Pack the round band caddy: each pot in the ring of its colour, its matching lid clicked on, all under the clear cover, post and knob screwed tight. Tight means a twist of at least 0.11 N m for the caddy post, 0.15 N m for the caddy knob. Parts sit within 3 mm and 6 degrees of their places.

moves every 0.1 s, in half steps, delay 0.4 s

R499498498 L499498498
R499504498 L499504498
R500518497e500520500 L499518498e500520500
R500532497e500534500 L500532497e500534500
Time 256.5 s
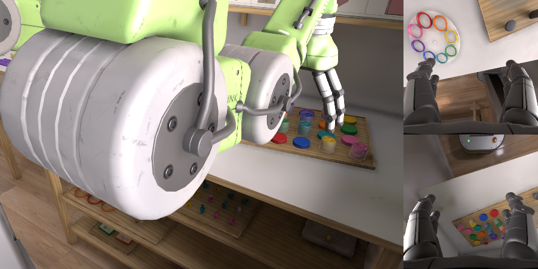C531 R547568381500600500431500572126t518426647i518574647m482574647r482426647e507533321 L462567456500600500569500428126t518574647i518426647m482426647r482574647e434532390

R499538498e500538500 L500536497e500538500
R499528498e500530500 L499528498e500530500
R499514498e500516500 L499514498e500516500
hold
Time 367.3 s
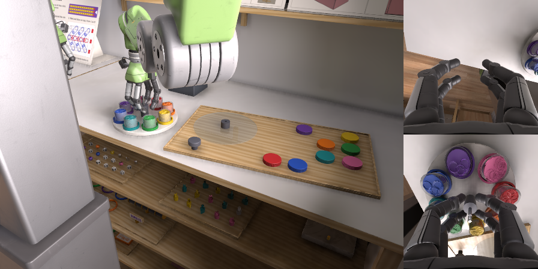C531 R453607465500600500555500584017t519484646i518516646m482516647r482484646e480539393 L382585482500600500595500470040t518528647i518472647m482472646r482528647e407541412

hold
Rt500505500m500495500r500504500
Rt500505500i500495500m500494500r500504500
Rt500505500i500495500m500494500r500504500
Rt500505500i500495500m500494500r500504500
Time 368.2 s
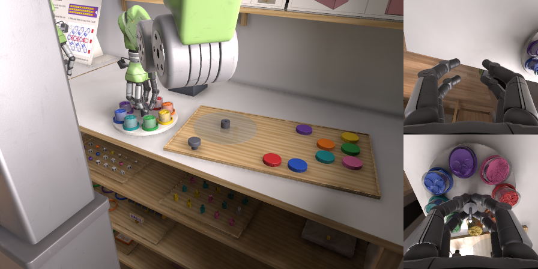C531 R453607465500600500555500584000t519493647i518508647m482507647r482491646e480539393 L382585482500600500595500470040t518528647i518472647m482472646r482528647e407541412

Rt500519491i500477486m500474485r500523487
Rt500520489i500473483m500472482r500526484
Rt499515492i500478488m500478487r500521489
R500500497
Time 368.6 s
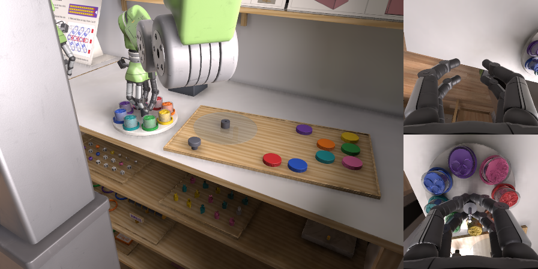C531 R453607465500600500555500584000t519493646i518506647m482505647r482492646e480539393 L382585482500600500595500470040t518528647i518472647m482472646r482528647e407541412

R500500497500514500500
R500500497500542500500i500478488m500478487r500521489
R500500497500572500500t500515492i500477487m500477487r500522488
R500500497500592500500t500516492m500477486
R500500497500604500500t500518490i500474484m500474483r500525485
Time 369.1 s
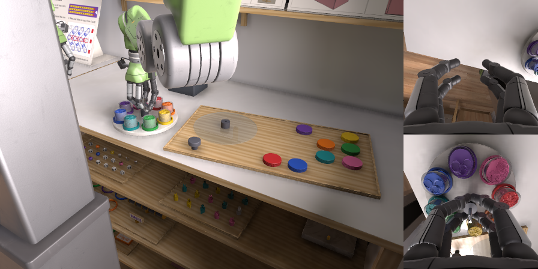C531 R453607465500600500558500581000t519495646i518506646m482504646r482493646e480539393 L382585482500600500595500470040t518528647i518472647m482472646r482528647e407541412

R500498497500606500500t499520488i500471482m500471481r500528483
R500498497500608500500t499521488i500470481m500470480r500529482
R500500497502608499500
R502498499502608499500
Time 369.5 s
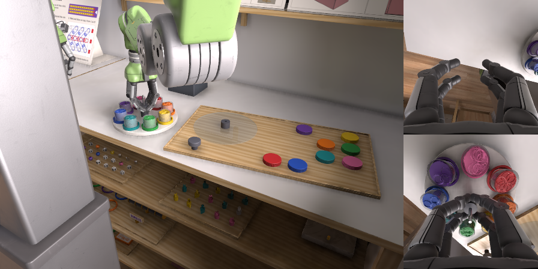C531 R453607465500600500596500529000t519495646i518505646m482504646r482494646e480542393 L383585482500600500595500470040t518528647i518472647m482472646r482528647e407541412

R502498499500606500500
R502498499500608500500
R502498499500608500500
R502498499502606499500
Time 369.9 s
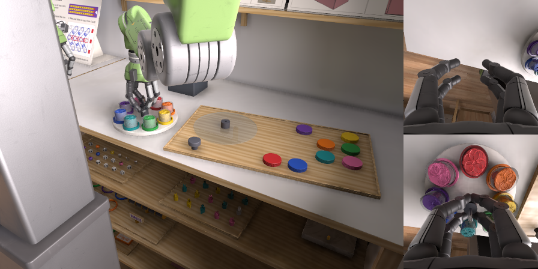C531 R453607465500600500586500450000t519496646i518505646m482504646r482494645e480544393 L382585482500600500595500470040t518528647i518472647m482472646r482528647e407541412

R502498499502608499500
R502498499500608500500
R502498499500606500500
R502498499500606500500
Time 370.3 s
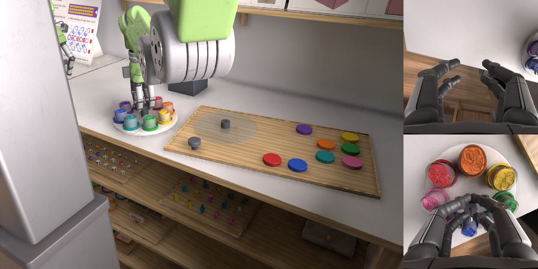C531 R453607465500600500522500403000t519496646i518505646m482504646r482494645e480546393 L382585482500600500596500470040t518528647i518472647m482472646r482528647e407541412

R502498499500608500500
R502498499500608500500
R502498499502608499500
R502498499502608499500
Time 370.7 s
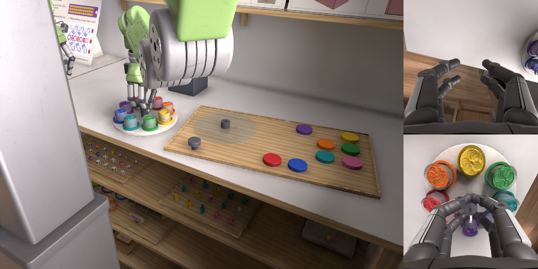C531 R453607465500600499444500417000t519496646i518505646m482504646r482494645e480548393 L382585482500600500595500470040t518528647i518472647m482472646r482528647e407541412

R502498499500608500500
R503498498500608500500
R503498498500606500500
R502498499500606500500
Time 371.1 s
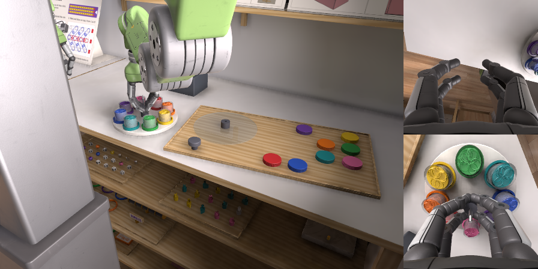C531 R453607465500600500401500485000t519496646i518505646m482504646r482494645e480550393 L382585482500600500595500470040t518528647i518472647m482472646r482528647e408541412

R503498498500608500500
R503498498500608500500
R502498499500608500500
R502498496502598499500
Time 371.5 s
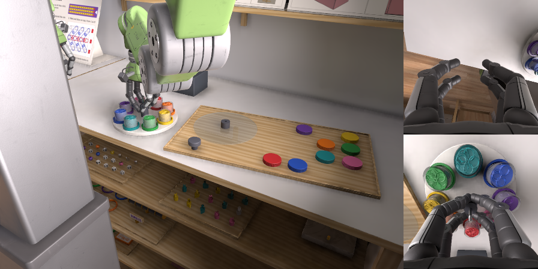C531 R453607465500600500421500561000t519496646i518505646m482504646r482494645e480551393 L382585482500600500595500470040t518528647i518472647m482472646r482528647e407541412

R502498496502582499500
R500498497501556502500
R500498497501526502500
Rt500518490i500473484m500473483r500525485
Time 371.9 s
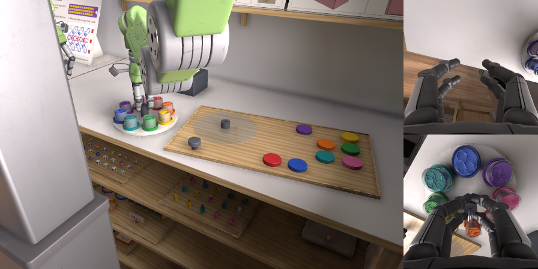C531 R453607465500600500489500599000t519496646i518505646m482504646r482494645e480552393 L382585482500600500595500470040t518528647i518472647m482472646r482528647e408541412

Rt500517490i500474485m500474484r500524486
hold
Rt499515492i500477487m500477486r500522488
R500496497t499505497i500490494m500490494r500510495
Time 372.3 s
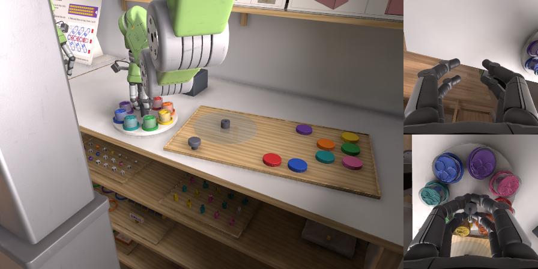C531 R453607465500600500515500599000t519496646i518505646m482504646r482494645e480552393 L382585482500600500595500470040t518528647i518472647m482472646r482528647e408541412

R500496497500498500500t499493500i500505499m500506499r500496500
R500496497500496500500t500489501i500510501m500512501r500490501
R500496497500494500500m500511501r500491501
R502498496500494500500t500494501i500507501m500508501r500493501
R502498496500478500500m500503500
R502498499500454500500r500499500
R502500499500430500500
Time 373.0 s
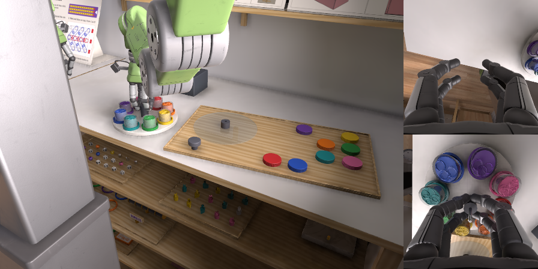C531 R453607465500600500512500599008t519487646i518511646m482511646r482488646e480552393 L382585482500600500595500470040t518528647i518472647m482472646r482528647e407541412

R500498497500408500500
R500498497500396500500
R500498497500394500500
R500500497500394500500
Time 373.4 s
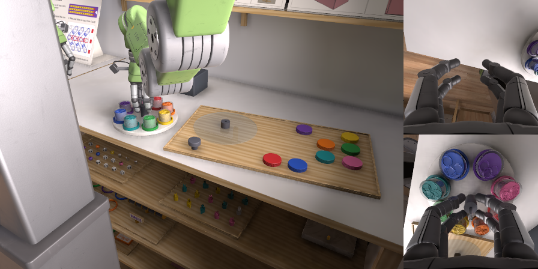C531 R453607465500600500487500599016t519484647i518516646m482516646r482484646e480552393 L382585482500600500595500470040t518528647i518472647m482472646r482528647e407541412

R500498497500394500500
R500498497500392500500
R500498497500394500500
R500498497500394500500
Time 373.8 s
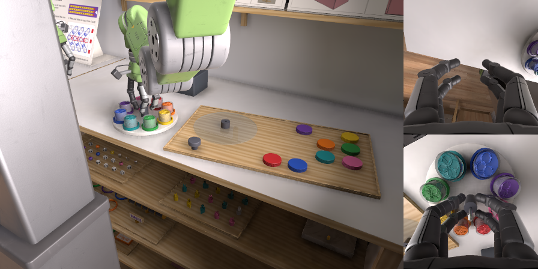C531 R453607465500600500421500561017t519484647i518516646m482516646r482484646e480551393 L382585482500600500595500470040t518528647i518472647m482472646r482528647e407541412

R500498497500394500500
R500498497500394500500
R500498497500394500500
R500498497501394502500
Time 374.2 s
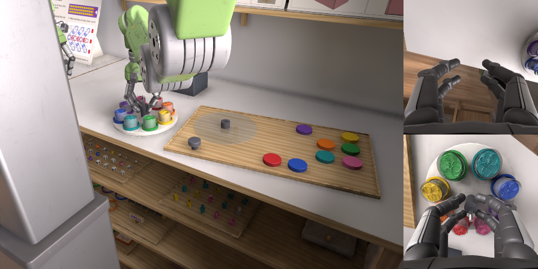C531 R453607465500600500401500484017t519484647i518516646m482516646r482484646e480550393 L382585482500600500595500470040t518528647i518472647m482472646r482528647e407541412

R502498499501392502500
R503500498500394500500
R500498497502394499500
R500498497502394499500
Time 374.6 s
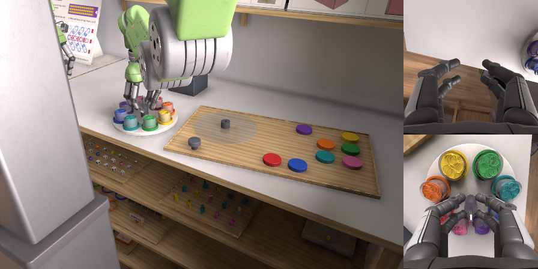C531 R453607465500600500443500418017t519484647i518516646m482516646r482484646e480548393 L382585482500600500595500470040t518528647i518472647m482472646r482528647e407541412

R500498497500394500500
R500498497500394500500
R502498496500394500500
R500498497500394500500
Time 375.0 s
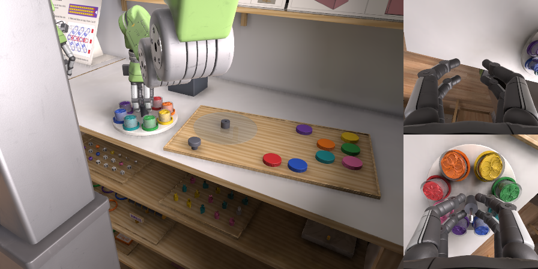C531 R453607465500600500521500402017t519484647i518516646m482516646r482484646e480547393 L382585482500600500595500470040t518528647i518472647m482472646r482528647e407541412

R502498499501394502500
R500500497500394500500
R500500497500392500500
R500498497500394500500
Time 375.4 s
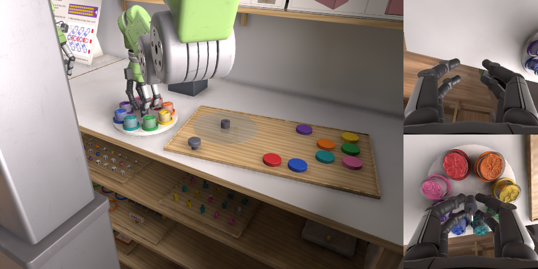C531 R453607465500600500586499449017t519484647i518516646m482516646r482484646e480545393 L382585482500600500595500470040t518528647i518472647m482472646r482528647e407541412

R502498496500394500500
R500498497500402500500
R500498497500418500500
R500498497501444502500
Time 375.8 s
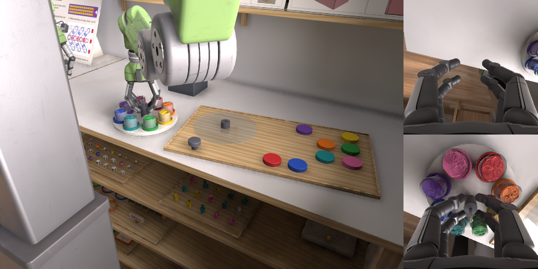C531 R453607465500600500596500527017t519484647i518516646m482516646r482484646e480543393 L382585482500600500595500470040t518528647i518472647m482472646r482528647e407541412

R500498497500474500500
R502498499500494500500
hold
hold
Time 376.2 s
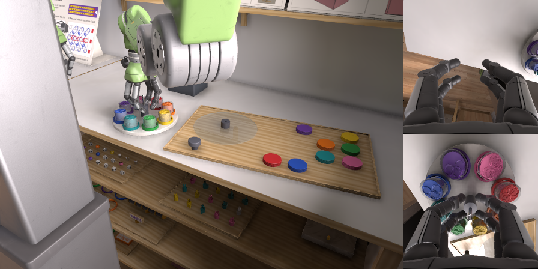C531 R453607465500600500558500581017t519484647i518516646m482516646r482484646e480541392 L382585482500600500595500470040t518528647i518472647m482472646r482528647e407541412

Rt500506500i500496500m500495500r500505500
hold
R500500497t500506500i500496500m500495500r500505500
Rt500506500i500495500m500495500r500505500
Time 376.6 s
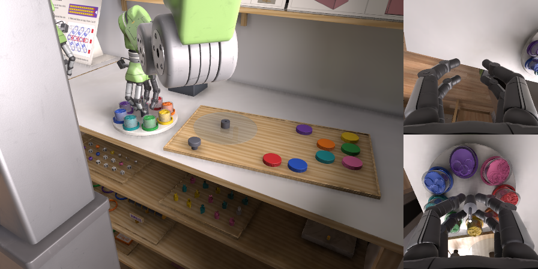C531 R453607465500600500553500585017t519484647i518516646m482516646r482484646e480541393 L382585482500600500595500470040t518528647i518472647m482472646r482528647e407541412

Rt500506500m500495500r500505500
Ri500495500m500495500r500505500
Rt500503499i500495500m500495500r500501500
Ri500495500
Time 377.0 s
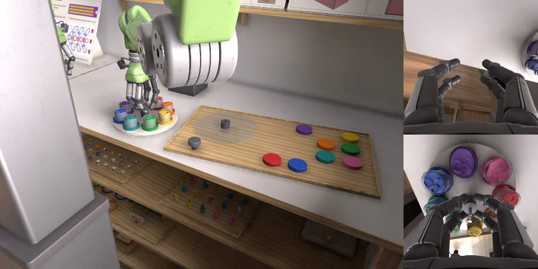C531 R453607465500600500553500585005t519491647i518512646m482510647r482489647e480541393 L382585482500600500595500470040t518528647i518472647m482472646r482528647e407541412

Rt500510495i500489494m500488494r500513494
R500500497t500518491i500479488m500478487r500524487
R500500497500516500500t500518491i500478487m500478487r500524487
R500498497500544500500i500479488
R500498497500570500500
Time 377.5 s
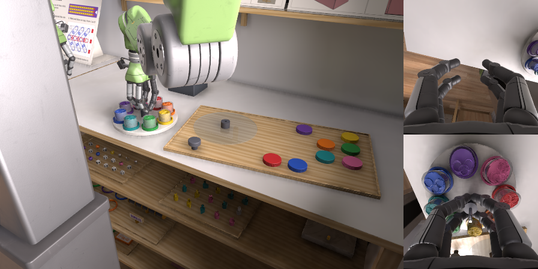C531 R453607465500600500553500585000t519493647i518507647m482506647r482491647e480541393 L382585482500600500595500470040t518528647i518472647m482472646r482528647e407541412

R500498497500592500500t499517491i500478488m500478487r500523488
R500498497500604500500t499519489i500475485m500475485r500526485
R502498499500608500500t499521488i500473483m500472482r500528483
R502498499500608500500t500522487i500471481m500471481r500530481
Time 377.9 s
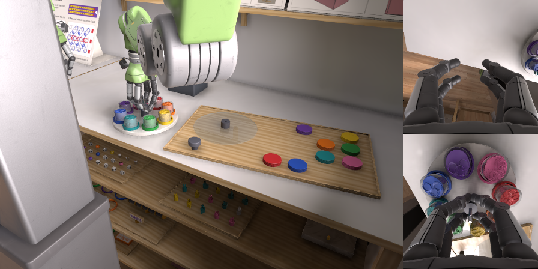C531 R453607465500600500571500571000t519496646i518506646m482505646r482494646e480542393 L382585482500600500595500470040t518528647i518472647m482472646r482528647e408541412

R500498497502608499500
R502498499502608499500
R502498499500608500500
R502498499500608500500t499522487
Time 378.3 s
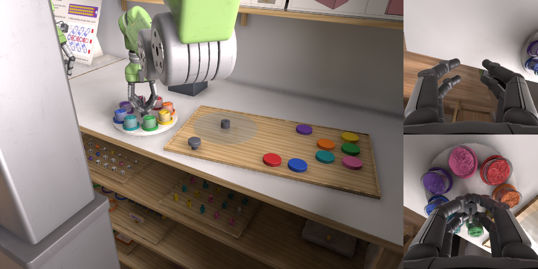C531 R453607465500600499600500500000t519496646i518506646m482505646r482495646e480544393 L382585482500600500595500470040t518528647i518472647m482472646r482528647e407541412

R502498499500608500500
R502498499500608500500
R502498499502608499500
R502498499502608499500
